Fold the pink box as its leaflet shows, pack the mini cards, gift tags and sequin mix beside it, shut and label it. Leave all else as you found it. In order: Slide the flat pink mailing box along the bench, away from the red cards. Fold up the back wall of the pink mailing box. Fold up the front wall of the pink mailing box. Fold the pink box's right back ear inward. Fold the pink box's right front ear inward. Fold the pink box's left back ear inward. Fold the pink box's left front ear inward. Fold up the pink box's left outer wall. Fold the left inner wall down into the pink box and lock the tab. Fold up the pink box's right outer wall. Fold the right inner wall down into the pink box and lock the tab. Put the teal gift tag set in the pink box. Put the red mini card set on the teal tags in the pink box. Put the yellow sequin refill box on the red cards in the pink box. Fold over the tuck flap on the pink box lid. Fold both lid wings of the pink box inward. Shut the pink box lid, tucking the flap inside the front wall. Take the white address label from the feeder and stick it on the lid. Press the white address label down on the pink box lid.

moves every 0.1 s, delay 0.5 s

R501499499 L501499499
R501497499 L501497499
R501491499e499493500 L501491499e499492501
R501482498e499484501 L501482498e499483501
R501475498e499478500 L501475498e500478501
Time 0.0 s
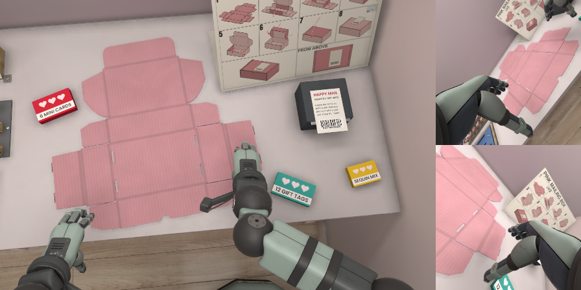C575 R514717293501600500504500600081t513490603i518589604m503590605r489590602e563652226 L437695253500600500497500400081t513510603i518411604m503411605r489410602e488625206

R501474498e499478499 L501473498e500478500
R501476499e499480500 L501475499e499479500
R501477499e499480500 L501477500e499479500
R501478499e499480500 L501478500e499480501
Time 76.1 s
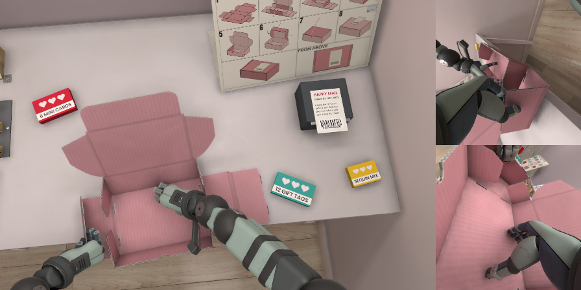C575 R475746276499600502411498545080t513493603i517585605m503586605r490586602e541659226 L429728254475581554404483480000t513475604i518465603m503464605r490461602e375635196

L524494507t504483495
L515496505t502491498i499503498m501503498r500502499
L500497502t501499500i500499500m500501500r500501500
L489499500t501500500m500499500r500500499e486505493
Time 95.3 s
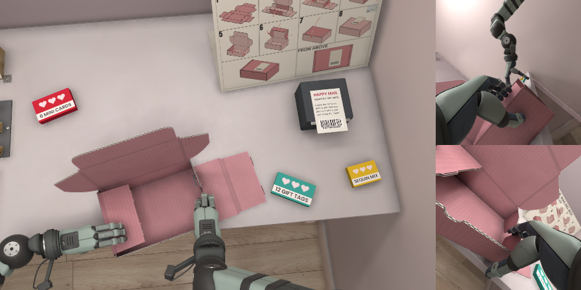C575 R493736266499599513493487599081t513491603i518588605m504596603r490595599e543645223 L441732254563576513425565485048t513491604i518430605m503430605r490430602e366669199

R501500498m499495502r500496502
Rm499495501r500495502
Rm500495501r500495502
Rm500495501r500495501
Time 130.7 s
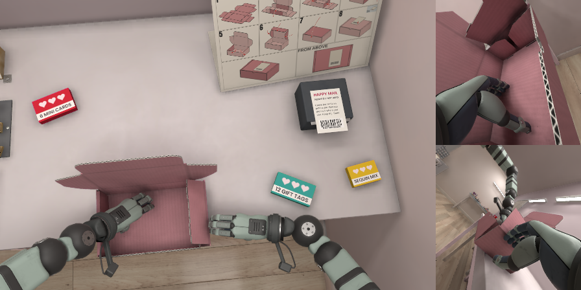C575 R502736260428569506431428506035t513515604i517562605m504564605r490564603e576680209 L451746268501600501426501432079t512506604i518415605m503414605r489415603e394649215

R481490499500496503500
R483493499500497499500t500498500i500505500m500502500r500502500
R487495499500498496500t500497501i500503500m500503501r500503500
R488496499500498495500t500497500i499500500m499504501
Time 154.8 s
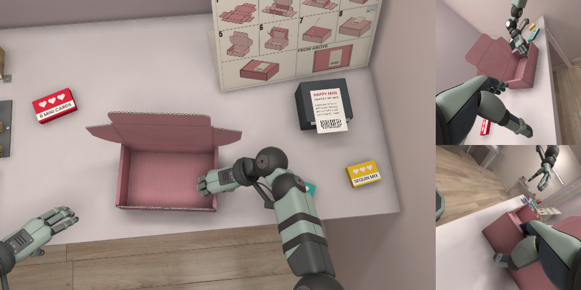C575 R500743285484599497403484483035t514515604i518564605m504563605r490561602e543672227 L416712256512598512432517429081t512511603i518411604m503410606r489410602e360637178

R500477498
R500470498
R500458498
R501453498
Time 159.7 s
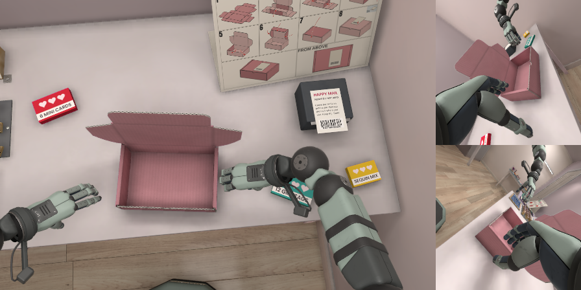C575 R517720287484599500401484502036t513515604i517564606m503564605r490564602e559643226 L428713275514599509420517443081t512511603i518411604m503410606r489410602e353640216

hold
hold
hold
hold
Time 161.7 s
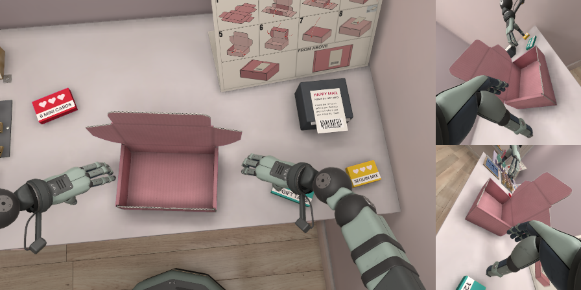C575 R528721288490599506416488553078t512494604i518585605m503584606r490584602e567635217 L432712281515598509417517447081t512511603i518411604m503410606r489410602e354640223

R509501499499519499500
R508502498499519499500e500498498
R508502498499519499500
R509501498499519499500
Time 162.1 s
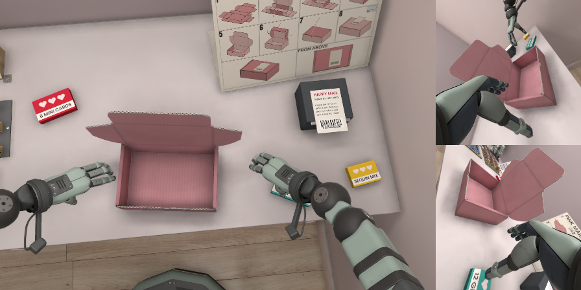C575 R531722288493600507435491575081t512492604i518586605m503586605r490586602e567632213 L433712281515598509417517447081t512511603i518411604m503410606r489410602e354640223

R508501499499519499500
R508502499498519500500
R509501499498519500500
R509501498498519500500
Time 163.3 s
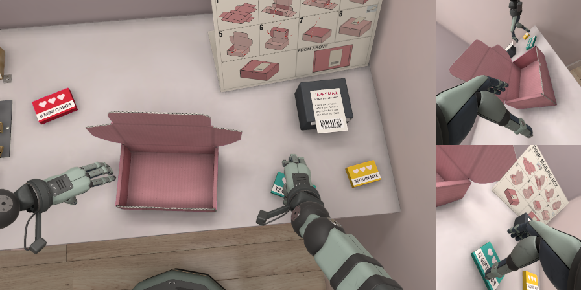C575 R543725287500600503514497599081t512492604i518586605m503586605r490586602e560627216 L432712281515598509417517447081t512511603i518411604m503410606r489410602e355640223

hold
hold
hold
hold
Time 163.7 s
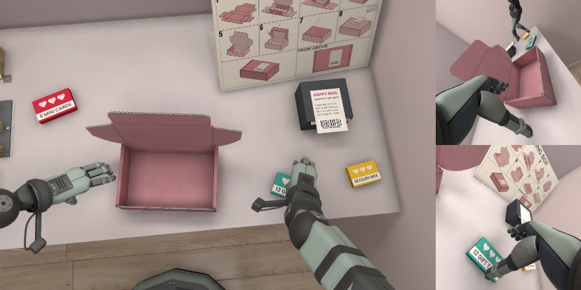C575 R546726287500600500536500593081t512492604i518586605m503586605r490586602e556626219 L432712281515598509417517447081t512511603i518411604m503410606r489410602e355640223

hold
R501500500
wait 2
R500499499
hold
R500502499
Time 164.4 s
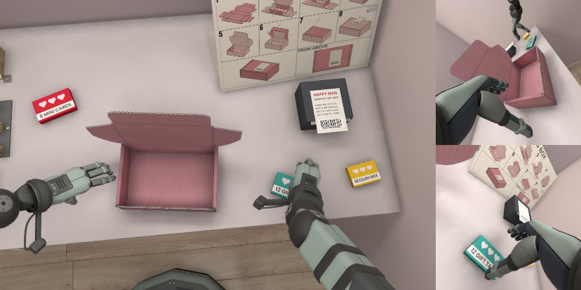C575 R547726286500600500538500593081t512492604i518586605m503586605r490586602e556626219 L432712281515598509417517447081t512511603i518411604m503410606r489410602e354640223

R501515499
R502530500500499500500
R502538500
R502537500501499500500e505528515
R501527499
R501516499t500502500m500499500r500498500
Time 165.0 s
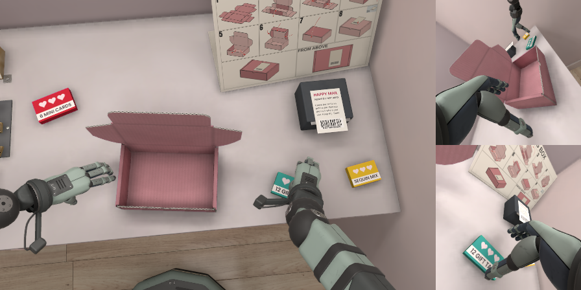C575 R547727287500600500538500593081t512492604i518586605m503586605r490586602e556628220 L432712280515598509417517447081t512511603i518411604m503410606r489410602e354640223

R500507499t500503501m500500499
R500504498t500507502i500498501m500499500
R500502499t500501500i500501500m500499500
Rt500499500i500499500
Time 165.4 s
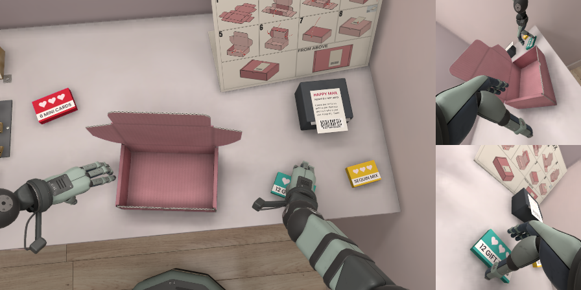C575 R548743287500600500536500593081t512492604i518586605m503586605r490586602e557638226 L432712281515598509417517447081t512511603i518411604m503410606r489410602e354640223

Rt500502500m500498500
Rt500499500i500501500r500498500
Rt500503499i500500499m500496500r500495500
Rt500502499m500495500r500495500
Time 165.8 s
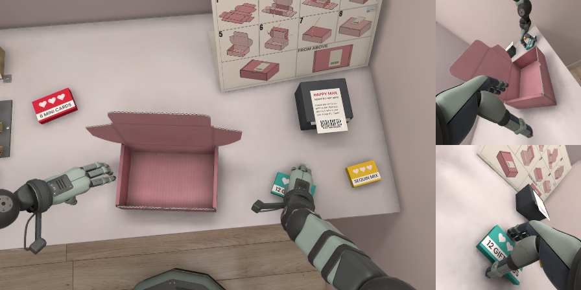C575 R548746287500600500536500593076t513497605i518585606m503585605r490584602e557640228 L432712280515598509417517447081t512511603i518411604m503410606r489410602e354640223

Ri500500499m500495500r500495500
Rt500503500i500502499m500495500r500495500
Rt500505500i500503498m500495500r500495500
Rt500505500i500506498m500495500r500495500
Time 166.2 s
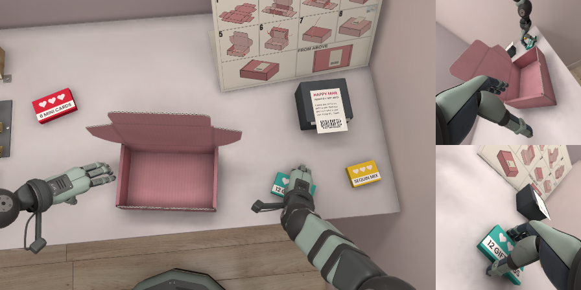C575 R548746287500600500536500593074t513497605i517583606m503583605r490583602e557640228 L432712281515598509417517447081t512511603i518411604m503410606r489410602e354640223

Rt500505500i500508498m500495500r500495500
Rt500505500m500495500r500495500
Rt500505500m500495500r500495500
Rt500502500i500501500m500499500r500503500
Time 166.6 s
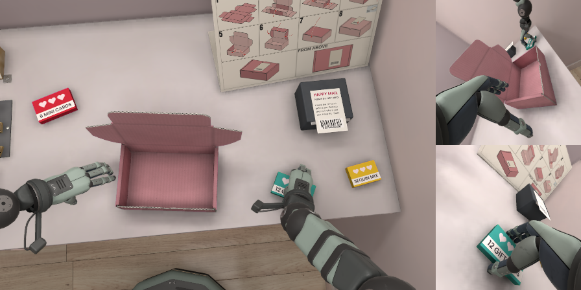C575 R548746287500600500536500593065t513500605i517579607m503577605r490577602e557640228 L432712281515598509417517447081t512511603i518411604m503410606r489410602e354640223

Rt500507500i500497501
Rt500511500i500494502m500498500
Rt500512500r500501500
Ri500495501m500494499r500498500
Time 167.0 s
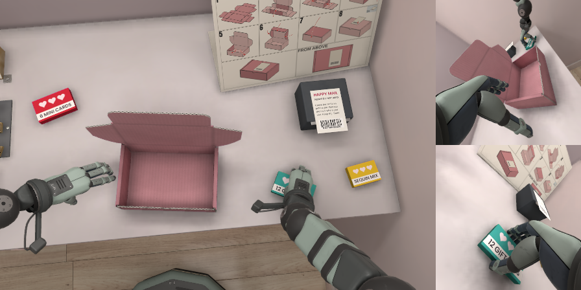C575 R548746287500600500536500593062t513505604i517586605m503572605r490571602e557640228 L432712281515598509417517447081t512511603i518411604m503410606r489410602e354640223

Rm500492499
Rt499508499
Ri500499500m501491499
Rt498509499r500498500
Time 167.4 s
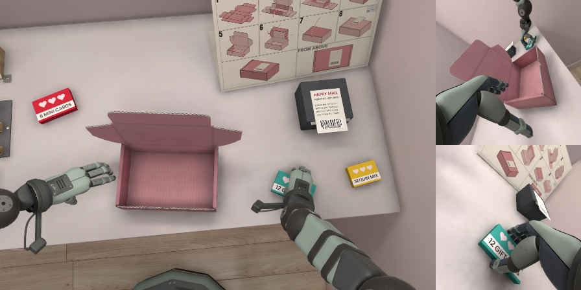C575 R548746287500600500536500593058t513508605i517583606m503573606r490574602e557640228 L432712281515598509417517447081t512511603i518411604m503410606r489410602e354640223

hold
hold
R500494499 L481504496500501501500t500497501i500503501m500503500r500504500
R500488499 L463509494499503502500t501495502m500502500
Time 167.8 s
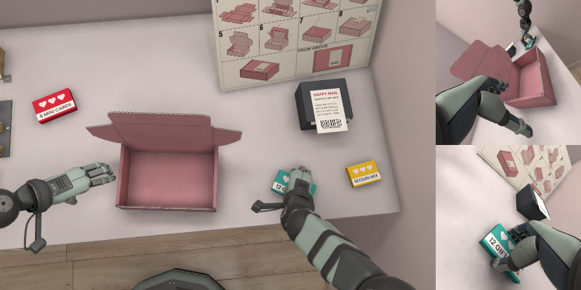C575 R548746287500600500536500593055t514509605i517579607m503573605r490574602e557640228 L432712281515598509417517447081t512511603i518411604m503410606r489410602e354640223

R499480498 L461510493499503502500t501482504i500510503m500505501
R500476498 L468508493499503502500t500499500i500501500m500501499e483533482
R501475499 L474507494t500493502i500502501m500502500e483557485
R501472499 L483505496500501501500t500507498i500495498m500499499e489552491
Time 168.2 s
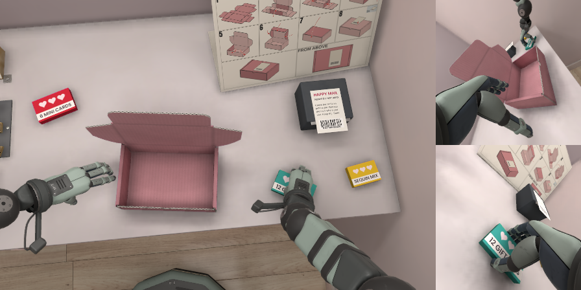C575 R548745287500600500536500593055t513508605i517578607m503573606r490573602e557640227 L430713280514599509417517447081t512510603i518412605m503411606r489410602e353642221

R500465499 L491502497i500496499m501500500
R490470500500494500500 Lm501500500
R476484500500486500500 Lm500501500
R467493501500481500500
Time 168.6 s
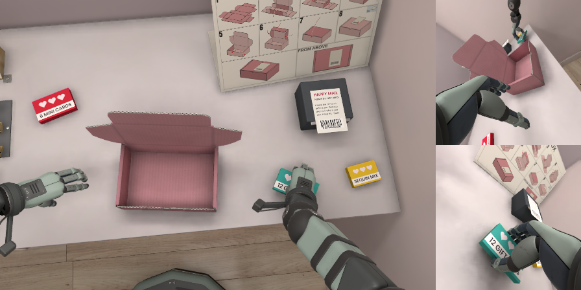C575 R548736287500600500536500593055t513508605i517578607m503573606r490573602e557633223 L415717278513599507414515450074t513503605i518418607m503414605r489414602e344660212

R465495502500480500500 Lm499500500
R465495501500480500500
R464495501500481500500
R465494501500481500500
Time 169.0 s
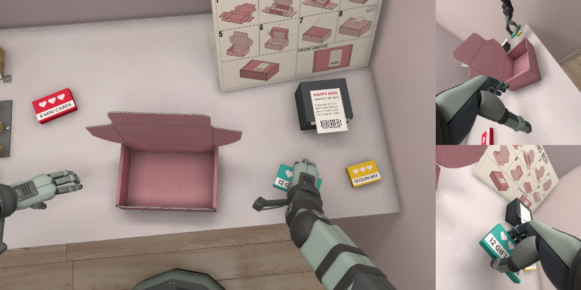C575 R543725287500600500527500596055t513508605i517578607m503573606r490573602e556626219 L413718278512599508414514451079t513506604i518414605m504414605r489414602e343667211

R465494501500480501500
R465495501500480501500
R465496501500481500500
R465497501500481500500e492505509
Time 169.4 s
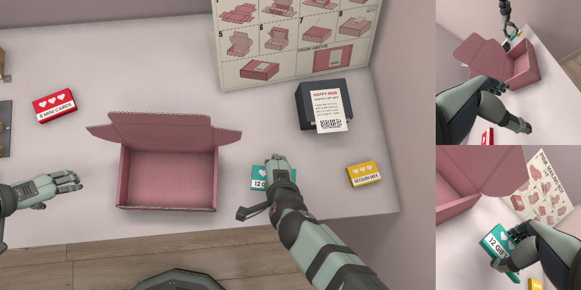C575 R528723288500600500499500600055t513508605i517578607m503573606r490573602e553625220 L413718278512599507414514451080t513507604i518414605m503414605r489414602e343667211

R465498500500481500500
R465499500500480501500
R465500499500480501500
R466500500501481500500
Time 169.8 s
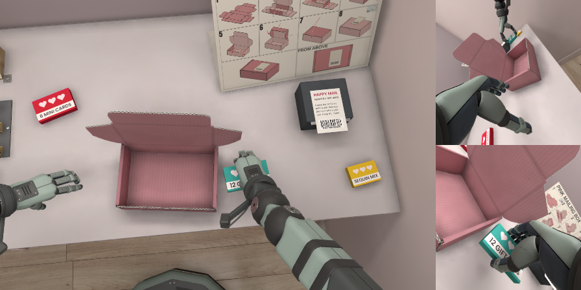C575 R512721289500600500470500595055t513508605i517578607m503573606r490573602e549625223 L413718278512599508414514451080t513507604i518414605m503414605r489414602e343667211

R465500500501481500500
R465500500500481501500
R465500500500481501500
R465500500500483500500
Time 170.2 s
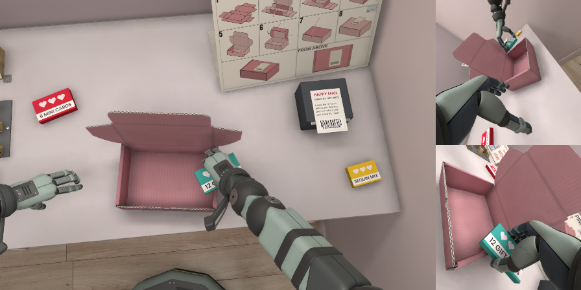C575 R497721290500600500443500582055t513508605i517578607m503573606r490573602e544627227 L413718278512599508414514451080t513507604i518414605m503414605r489414602e343667211

R465501500500487500500
R476510499500493500500t497510499
R490523499
R500531499
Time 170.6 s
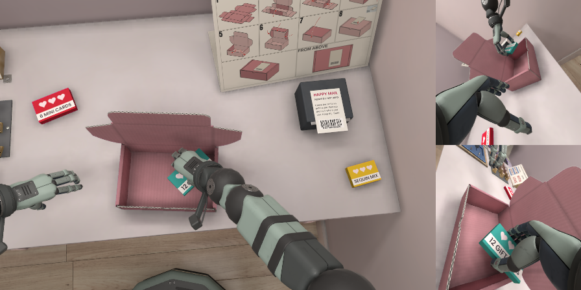C575 R481722291500600500422500563055t513508605i517578607m503573606r490573602e537630232 L413718278512599508414514451080t513507604i518414605m503414605r489414602e343667211

R502533499
R501533499
R500533499t500510500
R501524499
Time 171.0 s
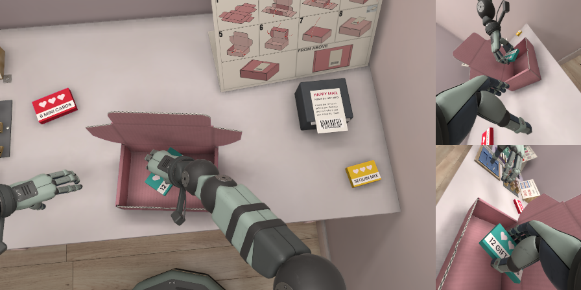C575 R471726291500600500415500553055t512508604i517578607m503573606r490574602e529635236 L413718278512599508414514451080t513507604i518414605m503414605r489414602e343667211

R501514499
R501505499
R501502498t500509499m500492499
Rt500504500m500496500r500499500
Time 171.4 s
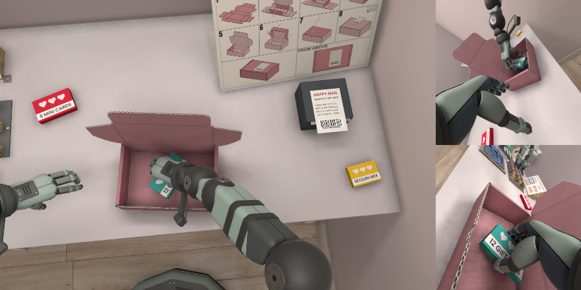C575 R471741291500600500415500553055t512508604i517578607m503573606r490574602e528645241 L413718278512599507414514451080t513507604i518414605m503414605r489414602e343667211

R501500499t499500500m500501500r500501500
Rt500499500i500501500
Rm500501500r500501500
Rt500499500i500502500m500501500r500502500
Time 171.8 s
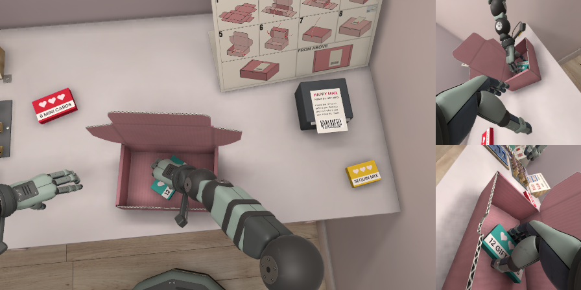C575 R471745291500600500415500553055t512508605i517578607m503573606r490574602e527648242 L413718278512599508414514451080t513507604i518414605m503414605r489414602e343667211

Rt500498500i500502500m500502500r500503500
Rt500493500i500506498m500507500r500507500
Rt500489500i500510496m500512500r500509500
Rt500490500i500510496m500513499
Rm500510499
Rm500502500
Ri501503499m500497500
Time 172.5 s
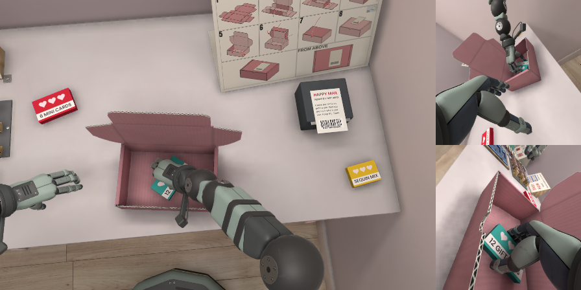C575 R471745291500600500415500553062t512504605i517582607m503577606r490578602e527648242 L413718278512599508414514451080t513507604i518414605m503414605r489414602e343667211

hold
Ri501501500m500497500
hold
Ri500499500
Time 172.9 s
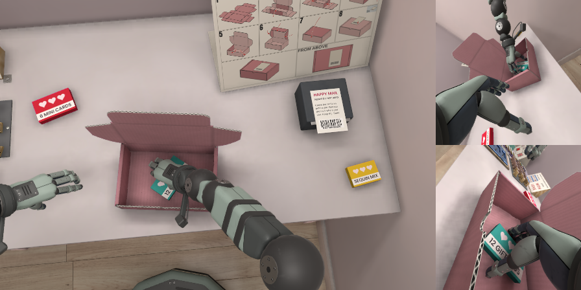C575 R471745291500600500415500553081t512494605i517588605m503587605r489585602e527648242 L413718278512599508414514451080t513507604i518414605m503414605r489414602e343667211

Ri500498501
Ri500498501
Ri500497501
L501499498
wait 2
R501493499i500502499 L497501509499492500500
R500486499 L493502521498485500500t500503499i500498499m500497500r500497500e505479510
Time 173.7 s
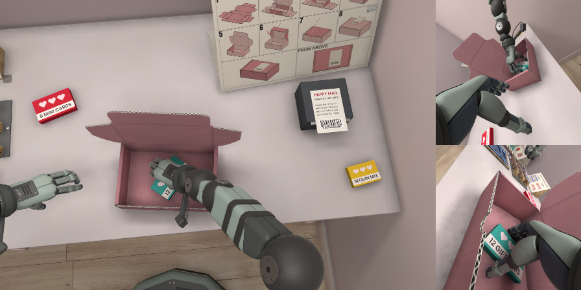C575 R471745291500600500415500553079t512494605i518586605m503585605r489585602e527648242 L413718278512599508414514451080t513507604i518414605m503414605r489414602e343667211

R501473499e506485494 L492502526498482501500e507479513
R501462499t500499500 L493503526498481501500
R501456498 L493502526499481500500t500501500i500497499
R504459498 L492501526499481500500
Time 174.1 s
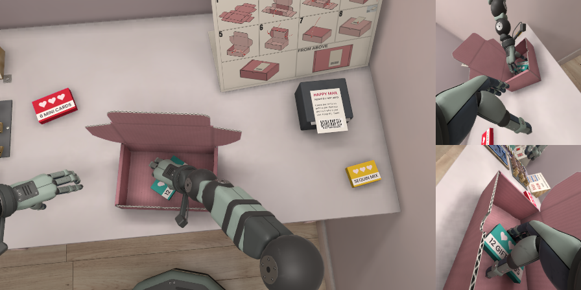C575 R471745291500600500415500553077t512494605i518583606m503585605r489585602e527648242 L413718278512599507415514450080t513507604i518414605m503414605r489414602e343667211

R522473498501503499500 L492502526499481501500
R542487499502507497500 L493502526499481501500
R552495499503510496500 L493502527499481501500
R553496499503510496500 L493502527498481501500
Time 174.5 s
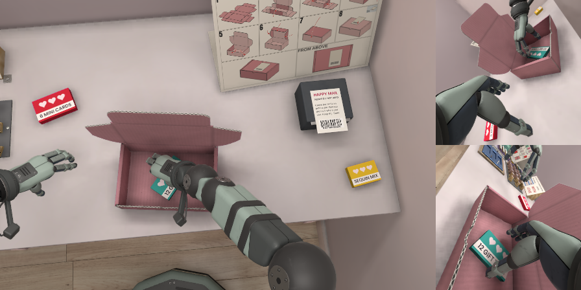C575 R471730291500600500415500553077t512494605i518581607m503585605r489585602e530638237 L409720291509599507434511426081t513510603i518416606m503412605r489411602e347656217

R552495499503509497500 L492502526498481501500
R551495499503509497500 L491503526499481500500
R551497499503510496500 L492502526499482500500
R551499500503510496500 L492502526499482501500
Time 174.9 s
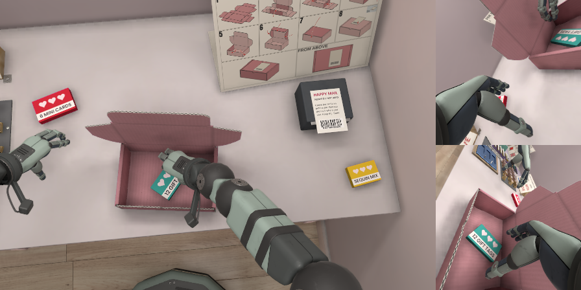C575 R485723291504600503420501560077t512494604i518581607m503585605r489585602e537630231 L405721303506600507457508410081t513510603i518414605m503412605r489411602e353648225

R551501501502509496500e522502489 L492502526499481501500
R552503502502509496500 L492502526498481501500
R553503503503510496500 L493502526498481501500
R551503502503510496500 L492502526499481501500
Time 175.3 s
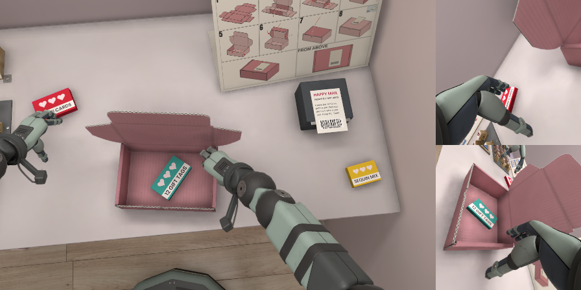C575 R508721291509599506430502571077t512494604i518581607m503585605r489585602e547626224 L402723315504600505484505401081t513510603i518414605m503412605r489411602e362643235

R551502502503509496500 L492502527499481501500
R551502502503509496500 L492502526499482501500
R552502503503510496500 L492502526499486500500
R551503503503510497500 L492502524499490500500
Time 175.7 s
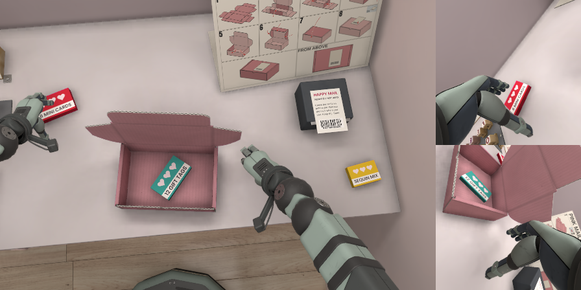C575 R530722292516598508441503580077t512494604i518582606m503585605r489585602e556627219 L398724327501600502512502401081t513510603i518414605m503412605r489411602e373642245

R550503502503509497500 L495501514
R551502502503509496500
R551502502503510496500
R550502502503509496500e512514499
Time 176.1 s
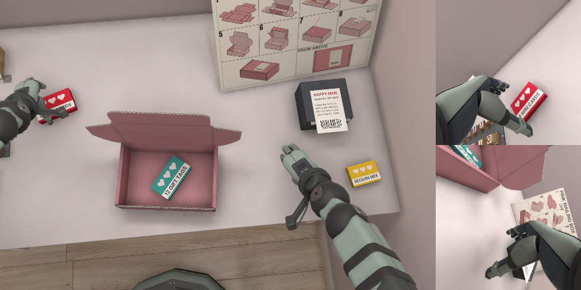C575 R552724293523597509453503588077t512494604i518582606m503585605r489585602e563628215 L395725339500600501536500407081t513510603i518414605m503412605r489411602e386646255

R551503502502507497500e513517499 L499499499
R548502502502505498500
R529501501501503499500
R509499500
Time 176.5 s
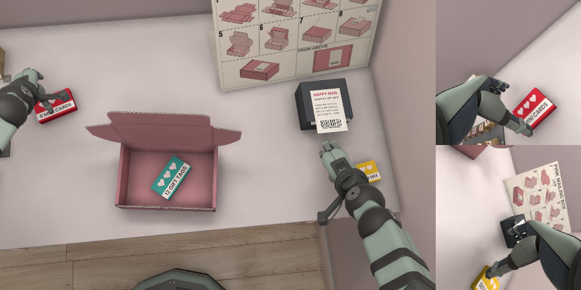C575 R574725295529595509466501594077t512494604i518582606m503585605r489585602e568632213 L394726342500600500540500408081t513510603i518414605m503412605r489411602e390648257

hold
R498499499500500499500
hold
hold
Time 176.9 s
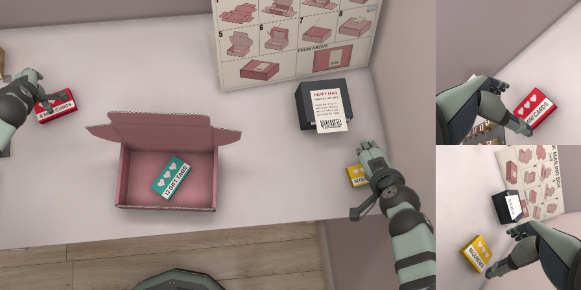C575 R593726296532594509473500596077t512494604i518582606m503585605r489585602e573638212 L394726343500600500540500408081t513510603i518414605m503412605r489411602e390648257

hold
R501515498 L500515498
R502531497500501500500 L500532497500499500500
R502539498 L500539497
